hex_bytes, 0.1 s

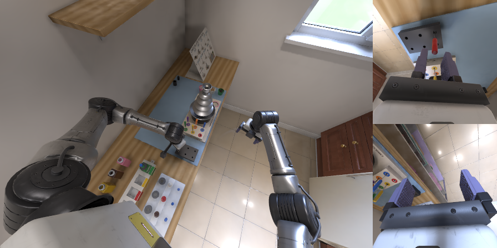R 335 631 266, 0 100 0, 77 0 -64, 94. L -52 689 228, 0 100 0, -69 0 72, 30. Base. Camera 1661, 0 88 47, 100 0 0

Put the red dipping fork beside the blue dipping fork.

8008008008008008000007FF800819800800800AEB800800800
